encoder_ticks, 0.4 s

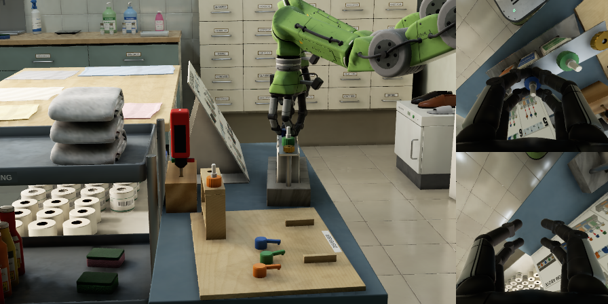R joints 34 -5 49 69 119 149 34, 433 -436 170, 0 0 -100, 63 78 0, 30, tips 19 -23 146, 18 23 147, -18 23 147, -18 -23 147. L joints -42 9 45 50 133 130 54, 444 -133 149, 0 0 -100, 52 85 0, 0, tips 20 5 145, 18 -7 145, -18 -6 145, -18 8 145. Torso joints 792. Base. Camera 433 1471 519, 9 -96 -26, -100 -9 -1
2434,1995,2606,2830,3398,3746,2431,30,19,-23,146,18,23,147,-18,23,147,-18,-23,147,1567,2149,2564,2615,3558,3532,2657,0,20,5,145,18,-7,145,-18,-6,145,-18,8,145,792,0,0,2048

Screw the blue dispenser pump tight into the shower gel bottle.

2434,1998,2605,2829,3398,3745,2432,30,19,-23,146,18,23,147,-18,23,147,-18,-23,147,1570,2130,2632,2537,3588,3491,2065,0,19,-3,140,18,9,137,-18,9,138,-18,-9,137,791,0,0,2048
